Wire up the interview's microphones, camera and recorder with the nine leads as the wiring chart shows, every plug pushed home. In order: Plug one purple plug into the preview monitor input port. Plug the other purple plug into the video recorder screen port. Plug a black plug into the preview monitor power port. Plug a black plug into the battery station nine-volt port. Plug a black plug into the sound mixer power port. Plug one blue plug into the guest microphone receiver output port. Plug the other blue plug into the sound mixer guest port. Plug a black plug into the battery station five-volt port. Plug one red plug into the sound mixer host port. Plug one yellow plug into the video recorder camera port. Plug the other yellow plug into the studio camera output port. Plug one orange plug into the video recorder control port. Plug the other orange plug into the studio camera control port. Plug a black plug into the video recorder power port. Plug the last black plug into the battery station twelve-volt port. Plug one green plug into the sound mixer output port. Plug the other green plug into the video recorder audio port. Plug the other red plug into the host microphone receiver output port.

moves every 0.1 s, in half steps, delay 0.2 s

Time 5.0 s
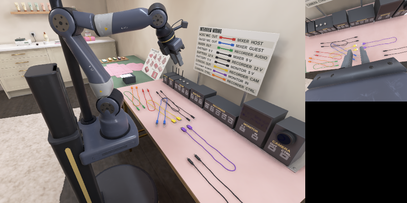C531 R530554433549581533556499417016e417511409

R468460616526490466500
R460462605523492472500
R458468591518494478500
R462476570512496486500
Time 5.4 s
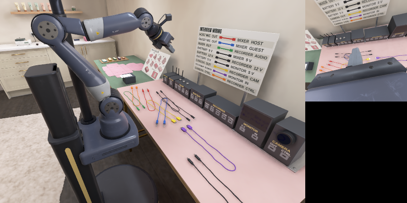C531 R524546457563561548561500421000e411516393

R471484548508496493500
R485490524
hold
hold
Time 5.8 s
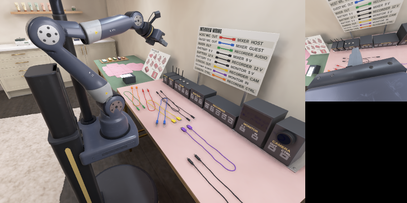C531 R518542468566553553563500422000e415517382

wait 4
R503500499
hold
hold
hold
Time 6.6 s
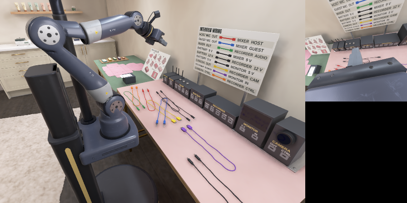C531 R518542468566553553563500422000e415517383

R512512499494500508530
R522522500487498516500
R530528502478496525500
R530532499472496533500
R530536498466496541500
